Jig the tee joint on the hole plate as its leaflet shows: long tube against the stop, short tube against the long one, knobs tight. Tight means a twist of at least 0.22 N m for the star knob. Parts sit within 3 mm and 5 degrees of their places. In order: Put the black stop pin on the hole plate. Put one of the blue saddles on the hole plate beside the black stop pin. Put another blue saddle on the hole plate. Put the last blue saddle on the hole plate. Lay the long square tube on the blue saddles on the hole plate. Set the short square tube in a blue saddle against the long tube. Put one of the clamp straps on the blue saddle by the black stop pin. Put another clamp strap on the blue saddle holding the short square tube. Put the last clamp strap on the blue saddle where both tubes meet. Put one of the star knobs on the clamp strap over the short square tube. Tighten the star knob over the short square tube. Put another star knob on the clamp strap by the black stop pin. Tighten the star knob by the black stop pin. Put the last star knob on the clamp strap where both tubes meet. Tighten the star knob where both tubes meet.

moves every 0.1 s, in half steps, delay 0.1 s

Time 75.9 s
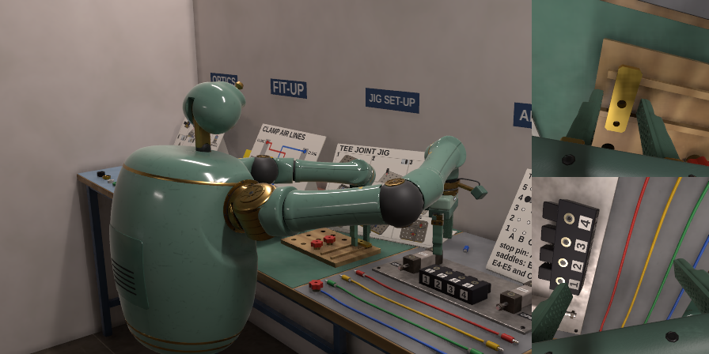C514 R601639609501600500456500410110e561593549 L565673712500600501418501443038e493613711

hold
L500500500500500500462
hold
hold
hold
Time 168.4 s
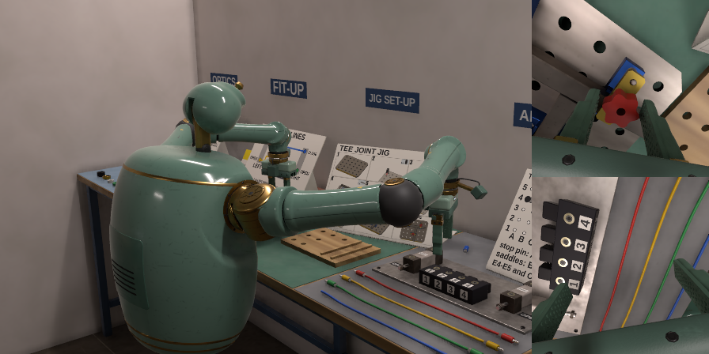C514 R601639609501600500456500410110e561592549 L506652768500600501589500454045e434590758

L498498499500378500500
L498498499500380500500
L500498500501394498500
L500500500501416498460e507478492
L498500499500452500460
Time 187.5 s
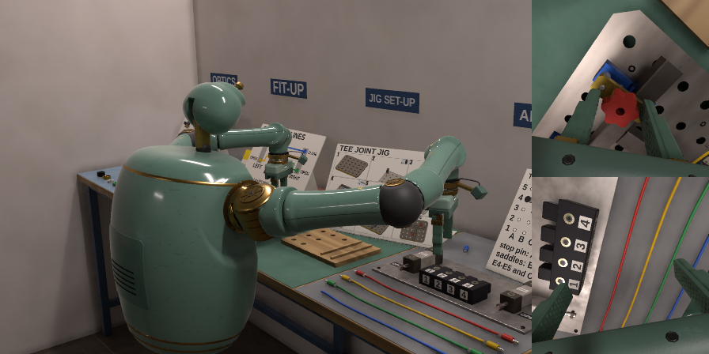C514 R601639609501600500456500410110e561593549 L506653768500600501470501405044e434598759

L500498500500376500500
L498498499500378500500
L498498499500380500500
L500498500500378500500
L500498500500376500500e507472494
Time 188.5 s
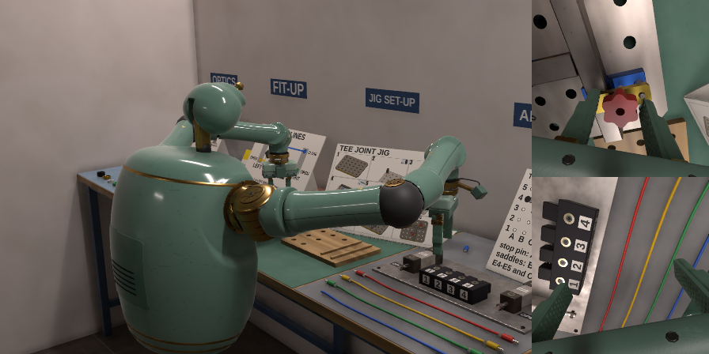C514 R601639609501600500456500410110e561593549 L506653768499600500596501528044e436586756

L500498500501482498460
L498500499500498500460
L498500499500502500465
hold
L498500499500508500500
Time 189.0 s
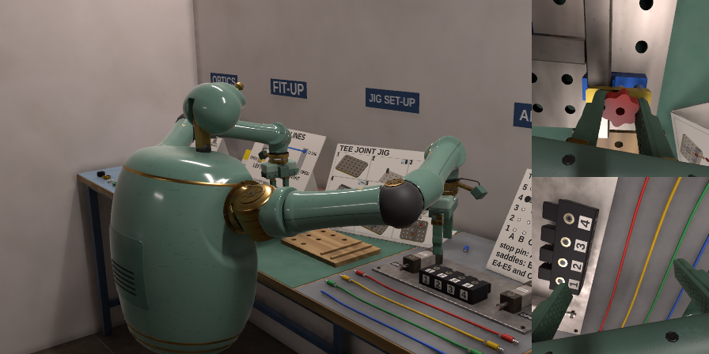C514 R601639609501600500456500410110e561593549 L506653768500600501591500542032e435586756

L498500499500548500500e499504502
L500500500500590500500
L500500500500612500500
L498500499500618500500
L498500499500618500500
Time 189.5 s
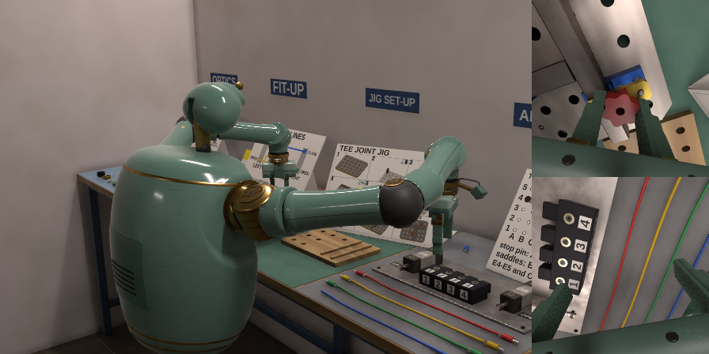C514 R601639609501600500456500410110e561593549 L506653768500600501598500478032e435590758

L498500499500618500500
L498500499500616500500
L498500499500618500500
L498500499500618500500
L498500499500616500500
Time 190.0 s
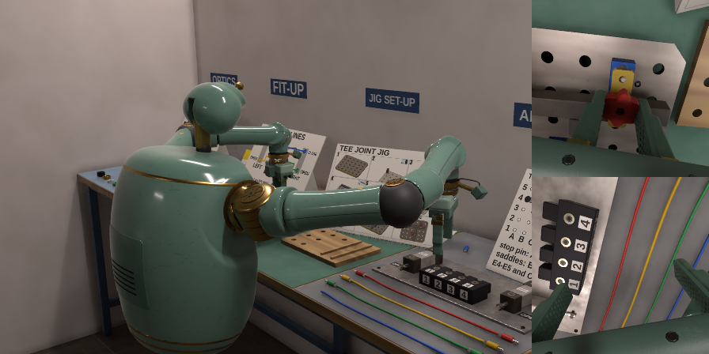C514 R601639609501600500456500410110e561593549 L506653768500600500527501404032e434597759

L498500499500616500500e504514502
L498500499500616500500
L498500499500616500500
L500500500500618500500
L500500500500618500500
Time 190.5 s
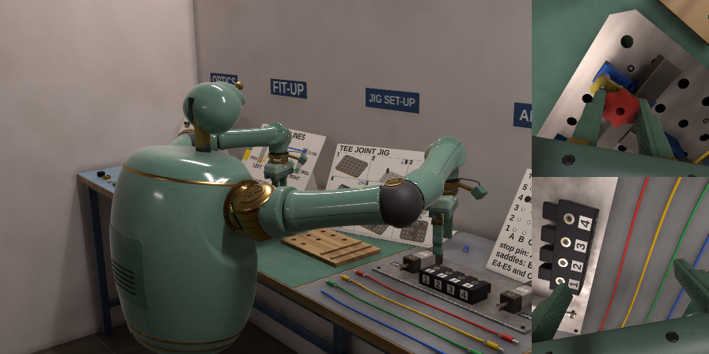C514 R601639609501600500456500410110e561593549 L506653768500600500429500430032e434602759

L500500500500618500500
L498500499500618500500
L498500499500616500500
L500500500500616500500
L500500500500616500500
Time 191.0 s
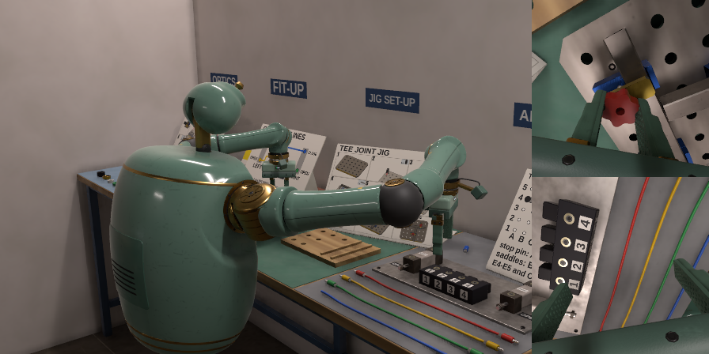C514 R601639609501600500456500410110e561593549 L506653768500600501404499529032e435609759

L500500500500618500500
L500500500500610500500
L500500500500572500500
hold
hold
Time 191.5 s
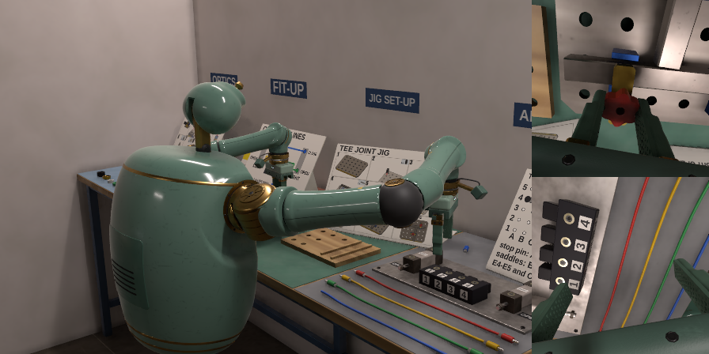C514 R601639609501600500456500410110e561593549 L506653768500600501457499590032e436613759

hold
L498500499500504500514
hold
hold
hold
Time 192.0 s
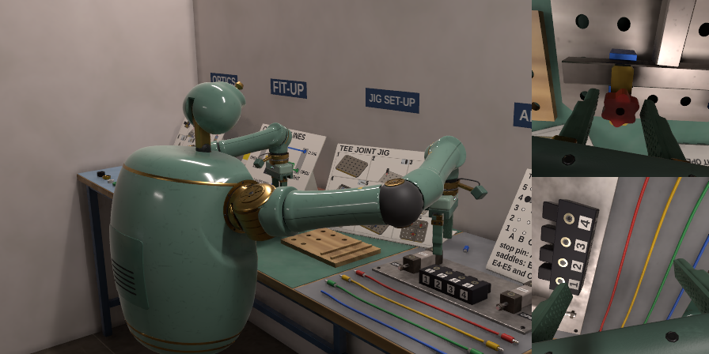C514 R601639609501600500456500410110e561593549 L506653768500600501458499591046e435613759

hold
hold
L500476500
L500450500500502500500
L498422499500510500500
L497404497500518500524
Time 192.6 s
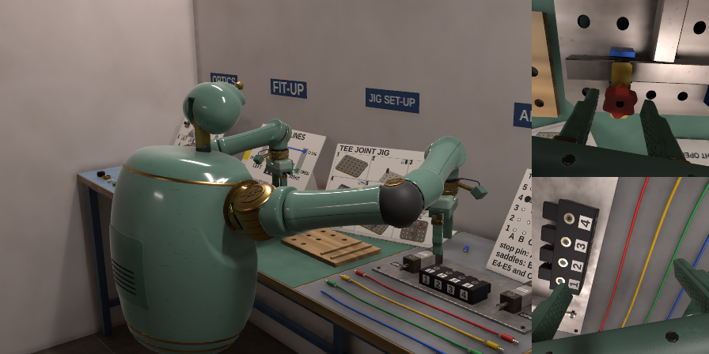C514 R601639609501600500456500410110e561593549 L506647768500600501460499591046e436608759

L496390494500524500500
L492390493499528502500e506420491
L480398481499530502500e489416491
L466416467500528500500e468422493
Re498498499 L459450462500522500500e457446495
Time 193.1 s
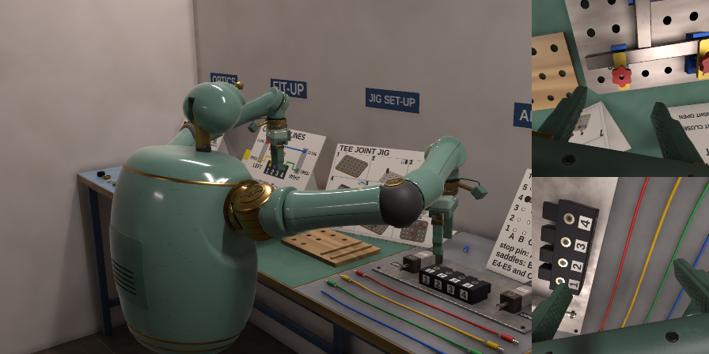C514 R601639609501600500456500410110e561593549 L504622766500600501480499598070e437592758

L462482465500516500500e461472499
L478500480e478494502
L492502493497504501500
hold
hold
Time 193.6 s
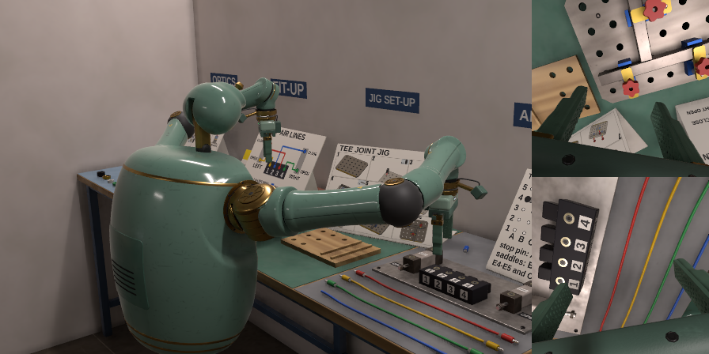C514 R601639609501600500456500410110e561592549 L497616759500600500493500600070e429585757

hold
hold
hold
hold
L498500499
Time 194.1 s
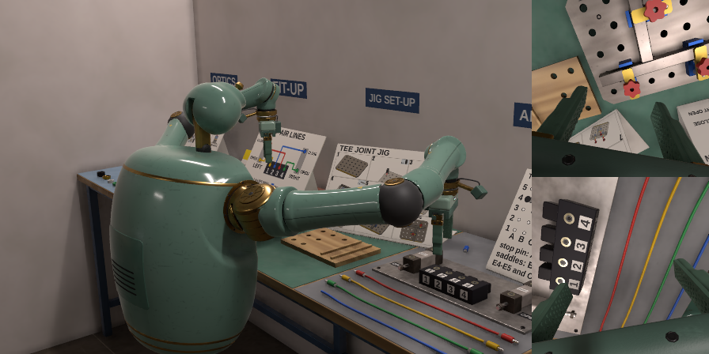C514 R601639609501600500456500410110e561592549 L497616759500600500493500600070e429585757

hold
hold
L500500500
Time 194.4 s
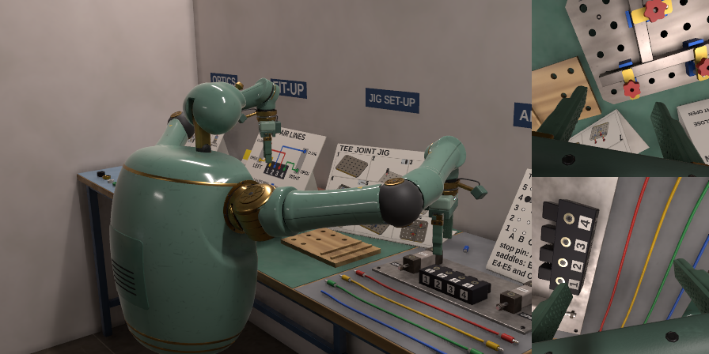C514 R601639609501600500456500410110e561592549 L497616759500600500493500600070e429585757

done
